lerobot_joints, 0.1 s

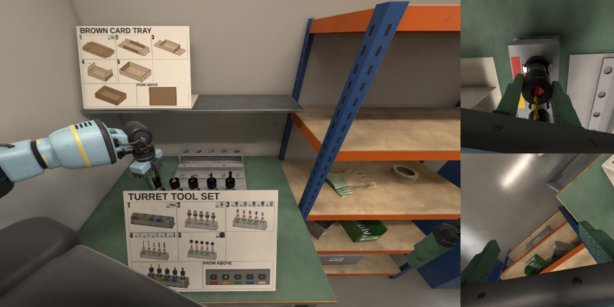R joints 90 62 -56 131 -77 111 -101, 319 -280 303, 0 1 -100, 17 99 1, 110. L joints 97 72 -94 97 -92 82 120, 435 454 148, 0 -1 -100, 100 9 0, 37. Torso joints 504. Base. Camera 113 30 606, 76 28 -58, 34 -94 0
{"right_j1.pos": 90.1, "right_j2.pos": 62.4, "right_j3.pos": -55.9, "right_j4.pos": 130.6, "right_j5.pos": -76.8, "right_j6.pos": 111.3, "right_j7.pos": -100.9, "right_grip.pos": 100, "left_j1.pos": 97.3, "left_j2.pos": 72.0, "left_j3.pos": -94.4, "left_j4.pos": 97.4, "left_j5.pos": -91.8, "left_j6.pos": 82.2, "left_j7.pos": 120.4, "left_grip.pos": 33, "t1.pos": 504.5, "forward.pos": 0.0, "left.pos": 0.0, "turn_left.pos": 0.0}

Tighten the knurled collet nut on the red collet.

{"right_j1.pos": 90.1, "right_j2.pos": 62.4, "right_j3.pos": -55.8, "right_j4.pos": 130.6, "right_j5.pos": -76.8, "right_j6.pos": 111.4, "right_j7.pos": -100.9, "right_grip.pos": 100, "left_j1.pos": 96.3, "left_j2.pos": 72.0, "left_j3.pos": -93.3, "left_j4.pos": 97.2, "left_j5.pos": -91.9, "left_j6.pos": 82.5, "left_j7.pos": 91.8, "left_grip.pos": 1, "t1.pos": 504.4, "forward.pos": 0.0, "left.pos": 0.0, "turn_left.pos": 0.0}
